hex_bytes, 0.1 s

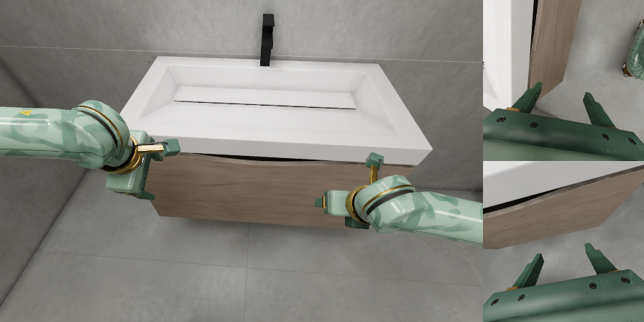R 230 479 268, 4 87 50, 100 -1 -8, 80. L -198 409 298, 3 94 35, -8 35 -93, 80. Base. Head 0 50. Camera 1273, 0 77 64, 100 0 0

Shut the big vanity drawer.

done
